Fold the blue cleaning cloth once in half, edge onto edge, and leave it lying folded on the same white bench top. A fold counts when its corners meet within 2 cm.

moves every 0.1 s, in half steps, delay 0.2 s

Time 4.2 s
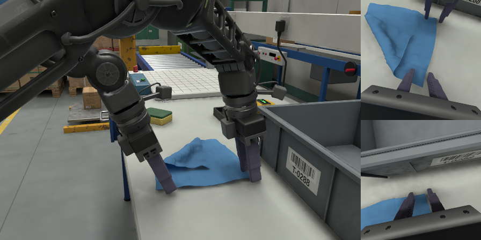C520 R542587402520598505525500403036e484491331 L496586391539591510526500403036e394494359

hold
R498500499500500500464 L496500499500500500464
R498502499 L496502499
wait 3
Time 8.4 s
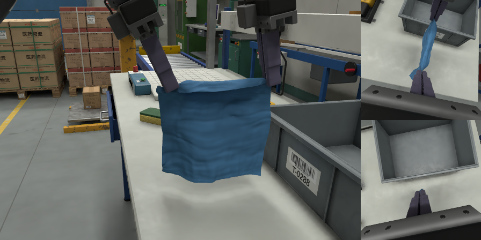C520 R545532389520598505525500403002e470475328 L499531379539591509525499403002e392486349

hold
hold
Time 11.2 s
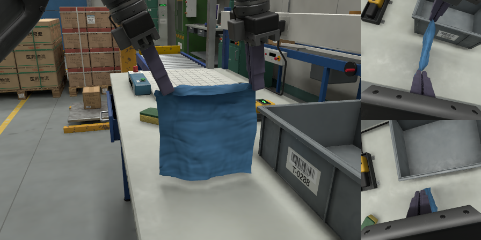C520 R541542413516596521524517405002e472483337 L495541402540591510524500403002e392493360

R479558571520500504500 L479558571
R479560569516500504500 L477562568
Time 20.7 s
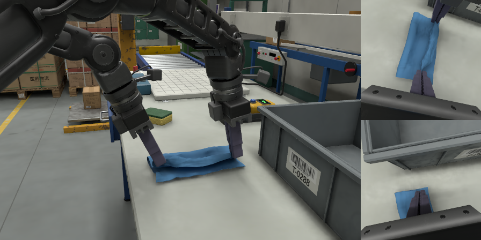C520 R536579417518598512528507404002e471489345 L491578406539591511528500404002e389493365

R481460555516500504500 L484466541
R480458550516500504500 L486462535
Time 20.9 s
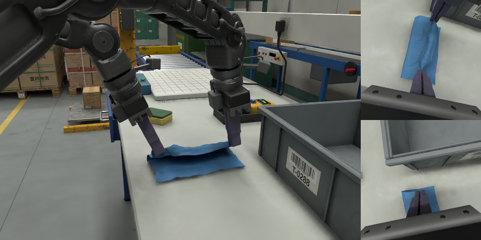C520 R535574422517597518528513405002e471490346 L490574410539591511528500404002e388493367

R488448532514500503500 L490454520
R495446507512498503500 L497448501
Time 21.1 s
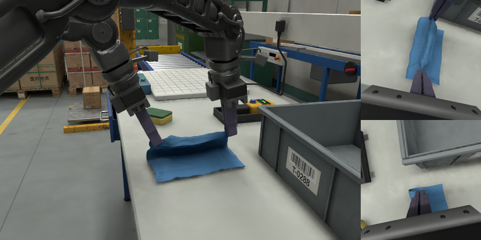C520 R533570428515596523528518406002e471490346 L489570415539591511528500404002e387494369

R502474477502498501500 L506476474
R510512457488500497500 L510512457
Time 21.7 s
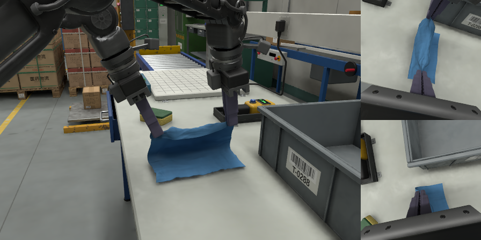C520 R534567423516597520528515405002e471488344 L491568408539591511528500404002e388491365

R501512487493500497500 L501510487
R500502494
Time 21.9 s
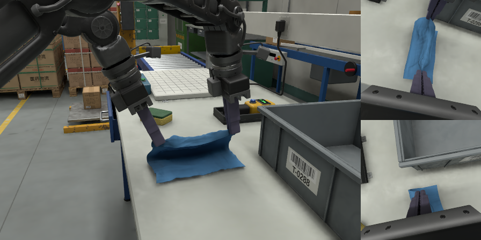C520 R535571421518597514528509405002e470489346 L491570405539591511528500404002e389491364

hold
L496496499
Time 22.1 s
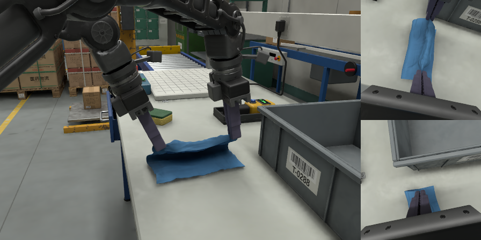C520 R535572420519597512529507404002e470489346 L492571404539591511528500404002e389491364

R496500499 L497498497500498500500
R499506491496496499500 L500506489500496500500
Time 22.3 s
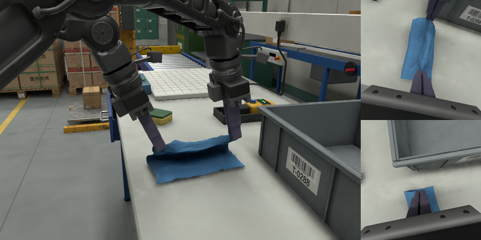C520 R535572419519597512529507404002e470489346 L492571404539591511528500404002e389491364

R500514483494492500500 L502514479500492500500
R502526477492490499500 L505524470500490500500
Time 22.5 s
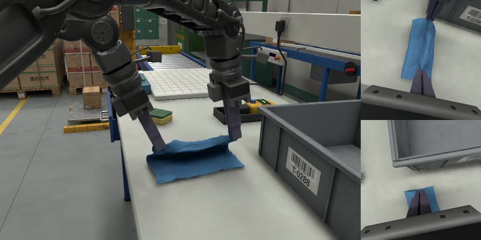C520 R535572419519597512529506404002e470490346 L492571404539591512529500404002e389491363

R506534474492490499500 L508532464502490501500
R506540474494494498500 L508538469502492501500
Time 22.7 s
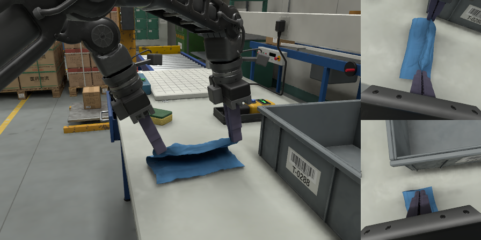C520 R536574417518598510532504405002e471490346 L492574402538591513532500405002e390491361

R504542478 L505540476
R502534484 L502532484
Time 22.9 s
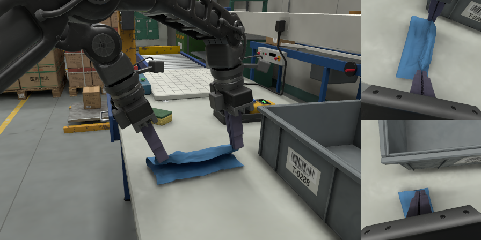C520 R537579415518598508535501406002e471491346 L494578398538592515536500407002e392491358

R502522490 L502522490
R500510496 L500510496
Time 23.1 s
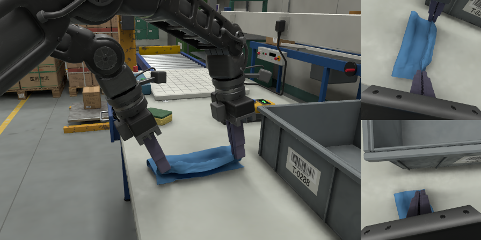C520 R537584412519598507536500407002e472491346 L494582396537592515536500407002e393493358

hold
hold
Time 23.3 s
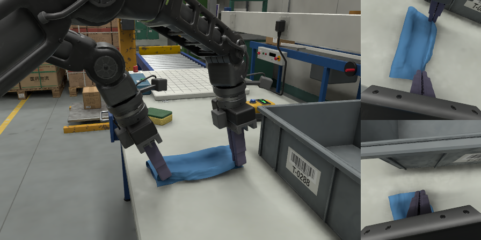C520 R538586412519598507536500407002e472491346 L495585395537592515536500407002e394493358

hold
R498496499500500500522 L499498497500500500522
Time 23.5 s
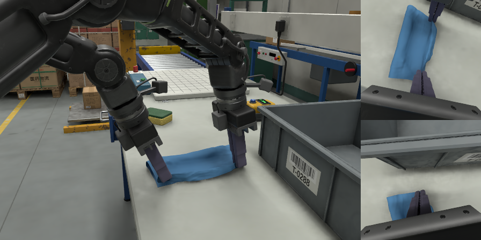C520 R538586412519598507536500407002e472491346 L495585395537592515536500407002e394493358

hold
hold
R496498499
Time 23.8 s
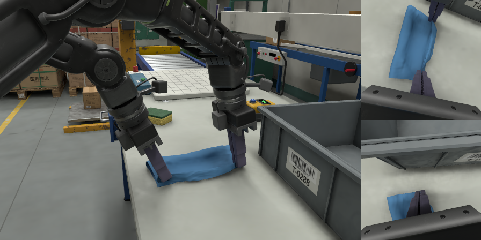C520 R538586412519598507535500407002e472491346 L495585395537592515536500407002e394493358

hold
hold
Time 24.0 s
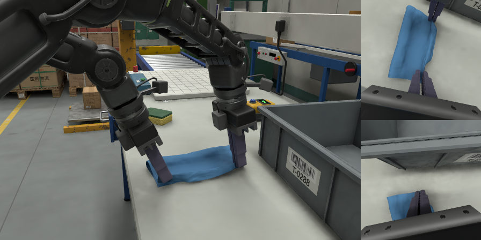C520 R538586412519598507536500407014e472491346 L495585395537592515536500407021e394493358

hold
hold
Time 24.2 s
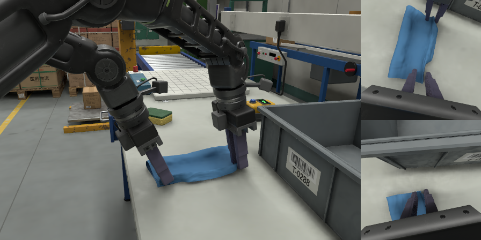C520 R538586412519598507536500407024e472491346 L495585395537592515536500407024e394493358

R497494497 L497494497
R499480487500496500500 L492480486499498497500
R499460476501494498540 L491464475499496497540
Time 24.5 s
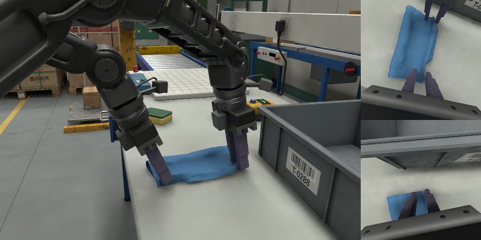C520 R538586412519598507536500407024e472491346 L495585395537592515536500407024e394493358

R499440470501496498540 L492444467500498500540
R502428467498498499540 L492430465500500500540
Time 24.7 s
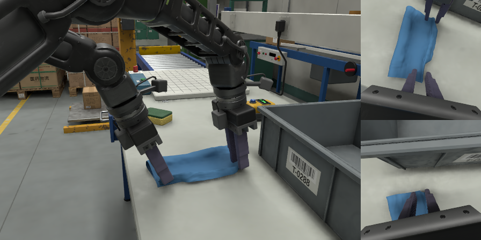C520 R538583410519598508537500407024e472488343 L494582393538591515537499407024e392490356

R504424469498500499540 L498422467500500500540
R505426476500500500540 L502426473500500500540
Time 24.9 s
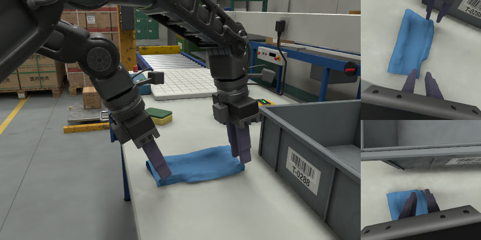C520 R538576407519598508538500408024e471484339 L494575389538591515538500407026e390486353

R505440483500500500540 L503438482500500500540
R503460488500500500540 L502458490500500500540
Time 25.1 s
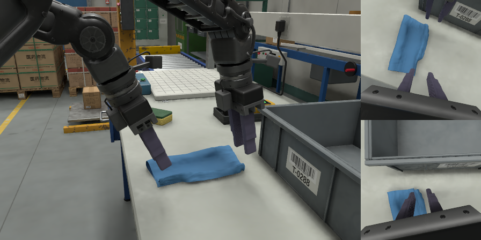C520 R539568404520598508538500408040e470480336 L494567386538591515538500407044e389483351

R500478494500500500540 L502478494500500500540
R499492497500500500540 L499492497500500500540
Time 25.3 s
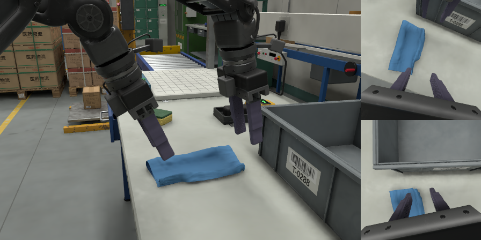C520 R539562402520598508539500408058e470479335 L494561385538591515538500407062e388482351

R497498497498500499539 L496498499500500500535
R496498499
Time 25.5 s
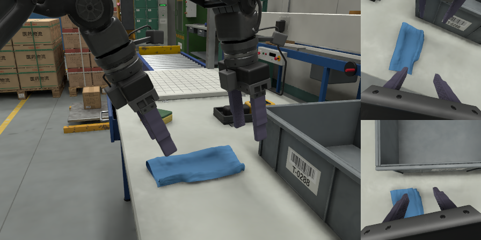C520 R540561402519598508539500408076e470479334 L495559384538591515538500407080e388482350

R496498499500500500500
R498498499
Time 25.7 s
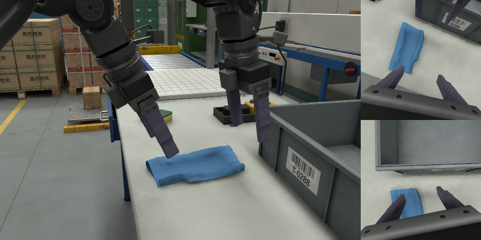C520 R540561402520598508539499408094e470479335 L495559384538591515538500407098e388482350

hold
hold
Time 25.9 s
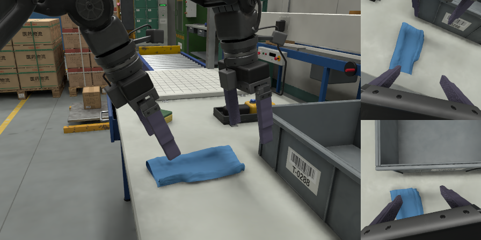C520 R540561402519598508539500408110e470479335 L494559384538591515538500407110e388482350

hold
hold
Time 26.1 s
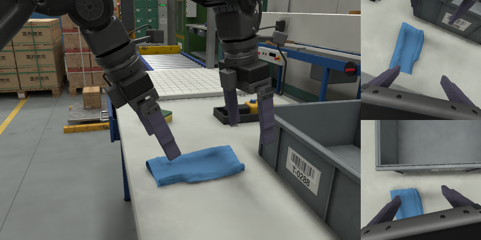C520 R540561402519598508539500408110e470479335 L495559384538591515538500407110e388482350

hold
L499498497
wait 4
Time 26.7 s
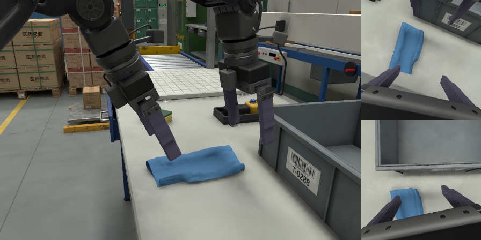C520 R540561402519598508539500408110e470479335 L495560384538591515538500407110e388482350

hold
hold
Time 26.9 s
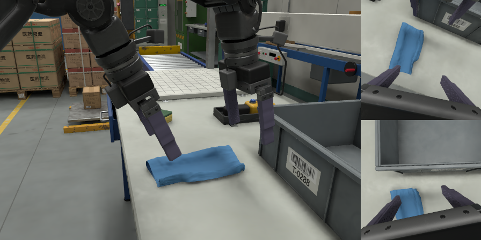C520 R540561402519598508539500408110e470479335 L495560384538591515538500407110e388482350

hold
hold
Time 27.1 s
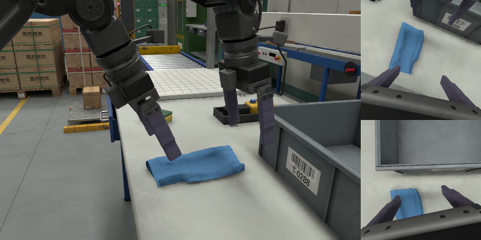C520 R540561402519598508539500408110e470479335 L495560384538591515538500407110e388482350

hold
hold
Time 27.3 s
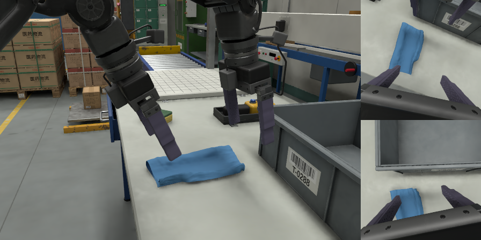C520 R540561402519598508539500408110e470479335 L495560384538591515538500407110e388482350

done
